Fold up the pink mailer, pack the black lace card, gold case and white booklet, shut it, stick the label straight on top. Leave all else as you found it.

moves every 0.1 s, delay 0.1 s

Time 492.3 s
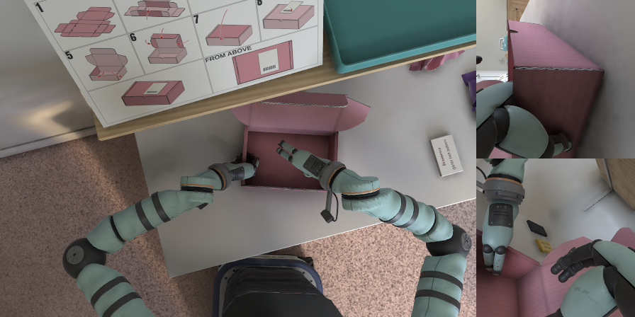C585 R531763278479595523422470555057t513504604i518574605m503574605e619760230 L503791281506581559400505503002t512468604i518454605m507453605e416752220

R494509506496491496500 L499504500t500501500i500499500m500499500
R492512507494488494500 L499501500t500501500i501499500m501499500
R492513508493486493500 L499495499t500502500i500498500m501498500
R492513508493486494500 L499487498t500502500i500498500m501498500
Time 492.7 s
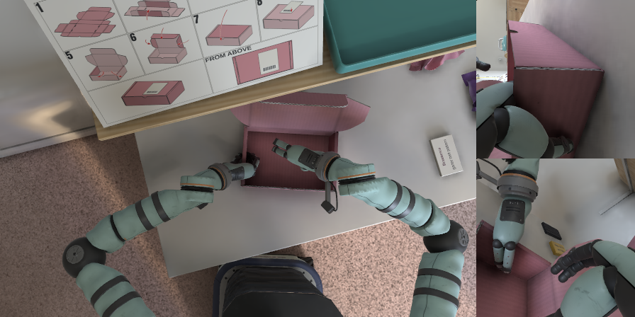C585 R529768281483597514414478545057t513504604i518574605m503574605e616758233 L503791282506581558400504504007t511470604i518452605m507451605e416752221

R492512506494487494500 L499473496t500506500i500494500m500494500
R493511504495489495500 L498462494t501512500i500488500m500489500
R495512504496491496500 L496460495499500498500t501515500i500485500m498485500
R496515504496493497500 L495463498497499497500t501511500m498489500
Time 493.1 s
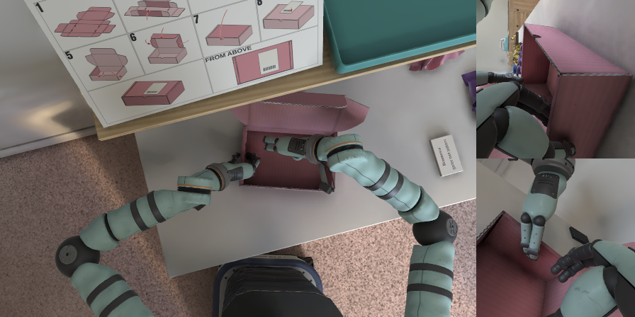C585 R525774284490599502405490529057t513504604i518574605m503574605e609755237 L502780281505581559400504504018t511476604i518446605m507445605e414745221

R495524506495493497500 L493474503493497494500
R494531508494493497500 L491484507491495491500m498499500
R494530507495494498500 L489491510489493489500m498500500
R496525504497496498500 L489495511488493488500
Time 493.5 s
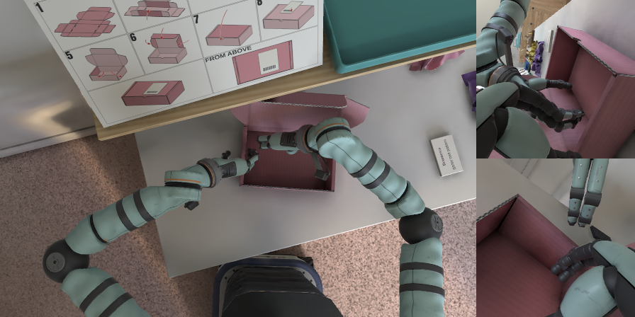C585 R523785286495600493402496518057t513504604i518574605m503574605e600756239 L499769281511585552401513498039t512486604i518435605m505434605e411738220

R499518501499498499500 L489497511488493489500
R500512499 L489497511488493489500
R501508499500500500500 L489497511488493488500
R502507499 L488497511488493488500
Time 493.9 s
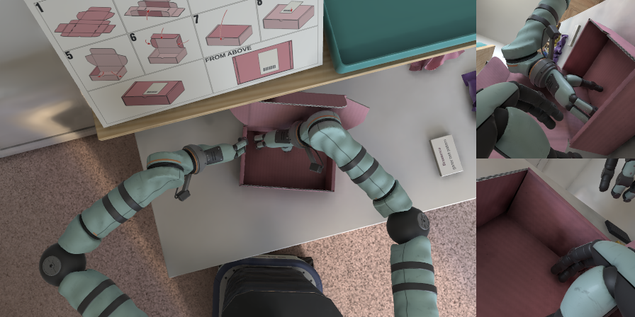C585 R522793288497599490401498514057t513504604i518574605m503573605e596758238 L494767286522590537406529484040t512487604i518435605m503435605e409738218

R501508499m500501501 L488498513488493489500
L489499513488493489500
L489498513489493488500
Rt500502501m500502502 L489498513489493488500
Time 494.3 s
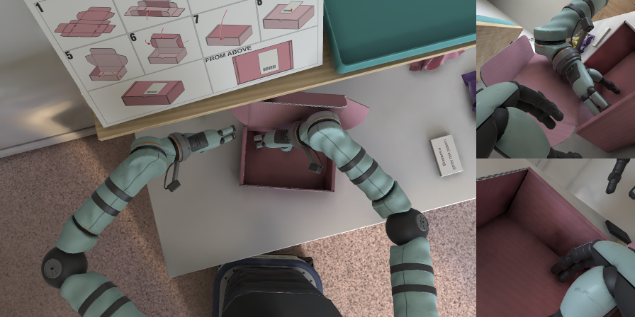C585 R522793288497599490401498514058t513503604i518574605m503573604e595758238 L489766291535591523415541467040t512487604i518435605m503435605e410741218

L488497512488493489500
Rm500503502 L489498512488494489500
L490499512488494488500
L491501513488493488500
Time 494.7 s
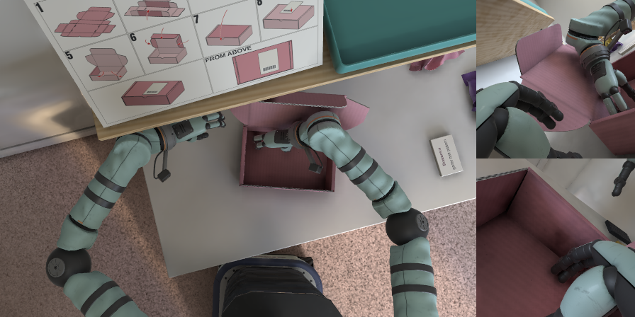C585 R522793288497599490401498514057t513503605i518574605m503573605e595758239 L484766296550586511427548451040t512487604i518435605m503435605e411745218

R502508499t499502500 L495505515490493487500
Rm500504502 L500511517491494486500
Rt499503500 L506517518492495486500e523533508
Rm500504502 L511520517493495486500e529538508
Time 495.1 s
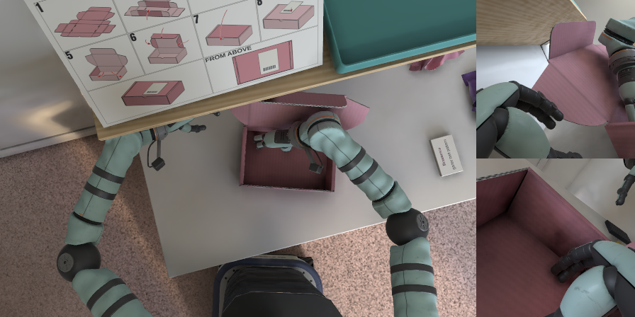C585 R522793288497599490401498514057t513504605i518574605m503573605e595758239 L482768302566575503443553437040t512487604i518435605m503435605e415751220

L516518513494495488500e526530506
Rm500505501 L520511507497496492500e521521504
L520504499499498496500e513516500
L518498493
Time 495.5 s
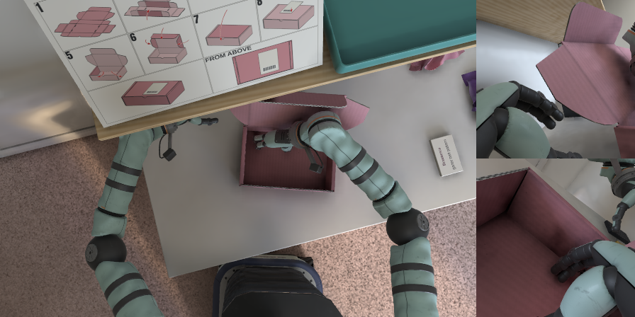C585 R522793288497599490401498514057t513504604i518574605m504573605e595758238 L488775308579562501457556429040t512487604i518435605m503435605e425765222

L511493488500500499500
Rm500505502 L503492485
L498492483
L498492481
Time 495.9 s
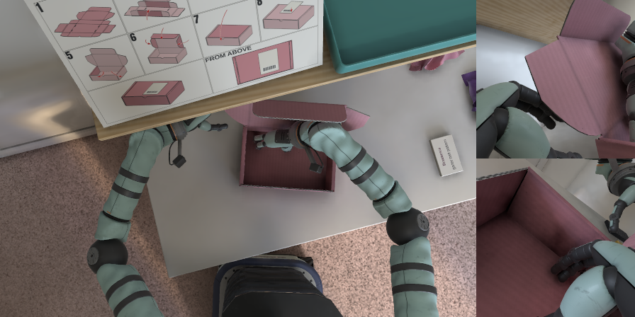C585 R522793288497599490401498514057t513504604i518574605m504574605e595758239 L493773303580560502459556428040t512487604i518435605m503435605e424767219

L500492480500500501500
Rt498502501 L503493481500501502500
Rm499506502 L507492484503502504500
L510489487505502506500
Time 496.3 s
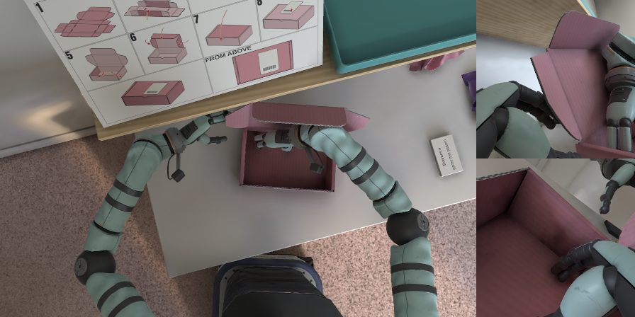C585 R522793288496599490401498514057t513504605i518574605m504574605e596758239 L493771295579562502458556428040t512487604i517433606m503435605e417765213

L513486493507503509500
Rt499500500i500499500m499504501 L516486499509503511500i502501500
Rt500507500i500494500m500499500 L518488505510503512500
Rt500514499i500489500m500496499 L519491509510503511500
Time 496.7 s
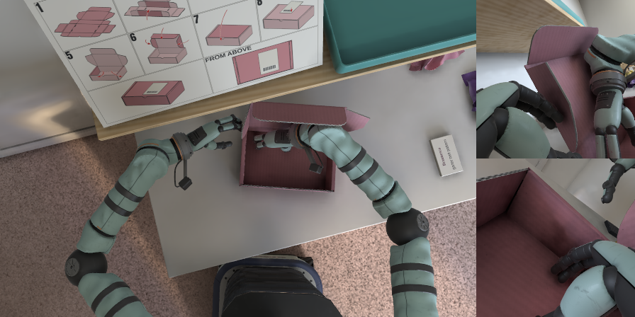C585 R522793288497599490401498514057t513504605i518574605m503573605e595758239 L498766292570571506449556435038t512487604i517437605m503435605e415759215

Rt501520498i500487499m500494499 L519495511509503509500i501496500
Rt501517499i500493500m500495500 L518499511507503508500i501495500
Rt500514499i500501500m500497500 L517502510505502505500
Rt500508500i500506501m500500501 L513503509504501503500i500499500
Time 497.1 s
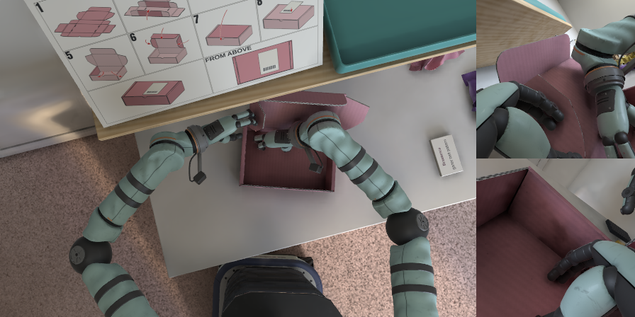C585 R522793288498599490401499514046t513507605i518562605m503571604e595758239 L505764296559579513438556446038t512487604i518435605m503436605e419755223

Rt500502500i500507501m500502501 L507502505m500496501
Rt500499500i500506500 L501500500501500502500i499501500
Rt500498500i500504500m500503501 L495497491501500504500
Rt500497500i500503500 L489494482502500507500m501496501
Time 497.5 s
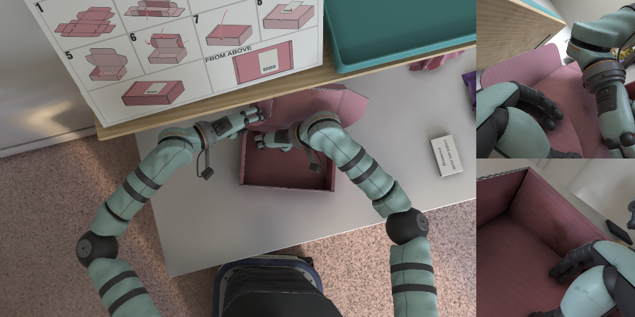C585 R522793288498599490401499514046t513511604i518569606m504570604e595758239 L508765298557581516435556448039t512487604i518434605m503436605e422755225

Rt499496500i500502500m500504501 L486495475503500510500e478476488
Ri500502500 L487497473503500512500e478474487
L492499478502500511500
Rt500496501 L496501485501500508500
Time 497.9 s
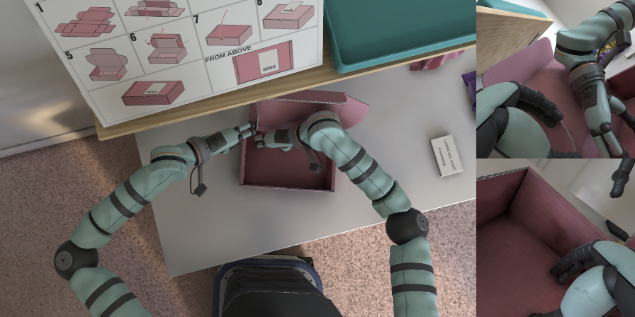C585 R522793288497599490401499514048t513510604i518572606m504569604e595758239 L502764289545587520428549450041t512487604i518435605m504433606e412745220

L499501493
Rt500495501 L500500498500501501500m499501499
Lm499502499
Ri500501500
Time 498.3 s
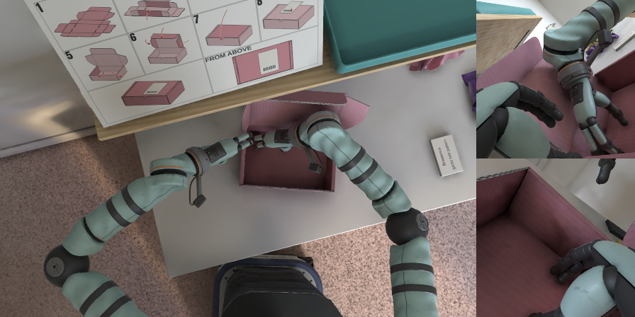C585 R522793288498599490401499514048t513510604i518573606m504570604e595758239 L500764284539590521425544451041t512487604i518435605m504433606e410742218

Lm500501500
hold
L502500501
L503500501
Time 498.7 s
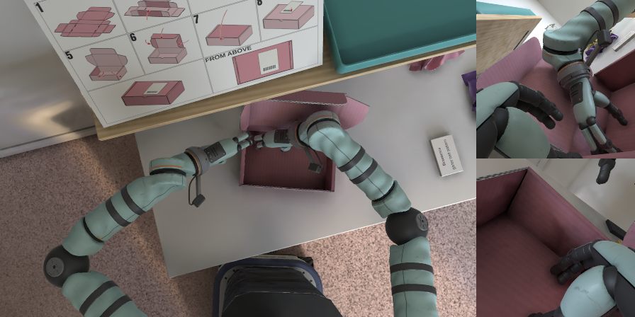C585 R522793288498599490401499514049t513510604i518573606m504570604e595758239 L500764285539590521425544451040t512487604i518435605m503434605e410742218

hold
hold
hold
R503501497500501501500 L503499497500502503500t500506500i500494500m500494500
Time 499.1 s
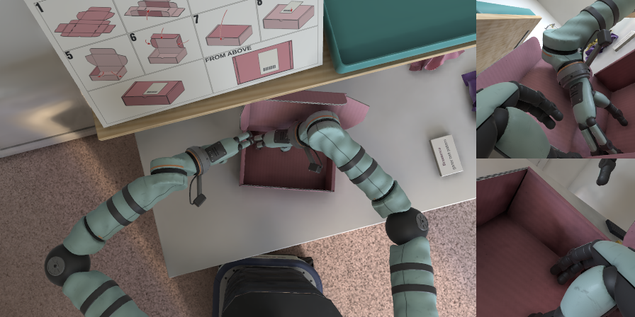C585 R522793288498599490401499514049t513510604i518573606m504570604e595758239 L500764285539590521425544451040t512487604i518435605m503434605e410743218

R505492496501502501500t500503500i500490500m500494501 L506499492500504505500t500509500i500491500m500491500
R507478492503506503500t501516498i500481498m500489500 L509498487500506508500
R510465487505509504500t502533492i499473495m500483497 L510498482501507510500
R516463484506512505500t503539486i499473492m500485496 L509498483501506508500
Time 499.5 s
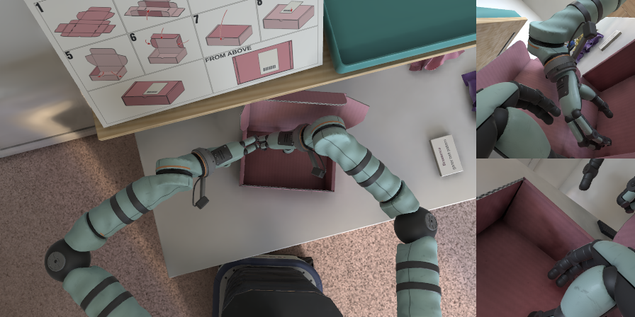C585 R524787286495600494402496520033t513517604i518561605m503564605e600758238 L503765281532593519418537457055t512495605i518426605m503427605e411741220

R515472486505512505500t499491501i500509501m500504501 L506499490500504505500
R508487493
R502497499500501501500
hold
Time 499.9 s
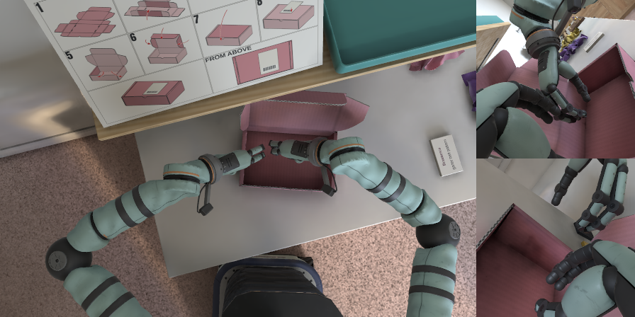C585 R528777282489599501406490532029t513521604i517561605m503563605e612757235 L505765278527595518414532461057t512496605i518426605m503426605e412738222

hold
R500499498 L501498498
hold
hold
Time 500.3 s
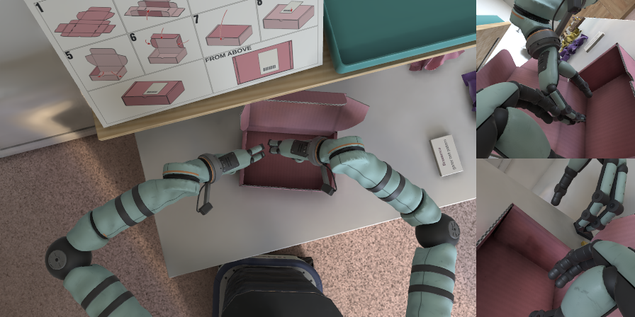C585 R528778282489599500406490532039t512513604i518565605m503565605e612757235 L505765278527595518414532461057t512496605i518426605m503426605e412738222

R502495497501501501500 L501499498
R506491493502504502500 L501499497500500501500
R517487489502509504500 L501498497
R529484487502514506500 L502498498
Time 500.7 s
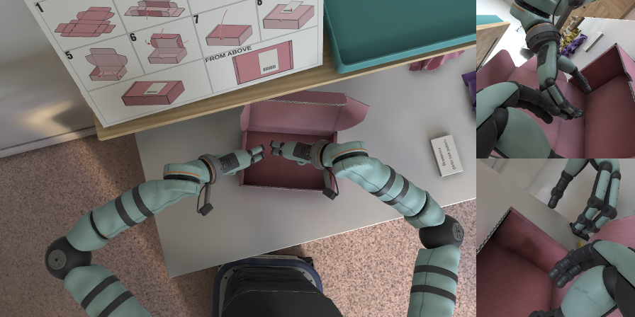C585 R530775281487599503408487536040t512513604i518565605m503565605e614757234 L505765277526595517413531461057t512496605i518426605m503426605e412738222

R536485488501515508500 L508500499499502502500
R539488490500514510500 L516502499499503503500
R541490495498513512500 L528504499498505506500
R543491499498512514500e530510466 L540506499497508508500
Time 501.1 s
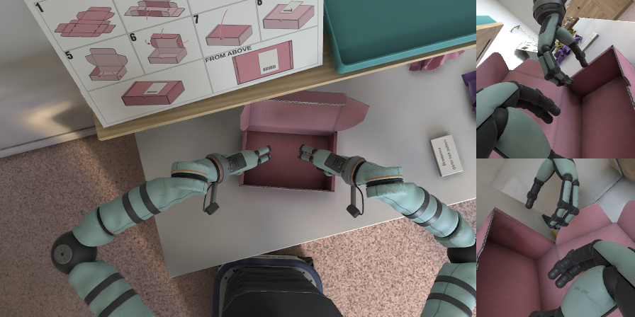C585 R545769276475596508421475555040t512513604i518565605m503565605e630758224 L510765277523596515411527463057t512496604i518426605m503426605e415739225

R545491504498509515500e524510466 L546509503496510508500
R546491509498507515500e519508470 L546513507495512508500
R545490514499505516500e512508476 L542519511494513508500
R543491518499503517500e505511484 L536525515493513507500
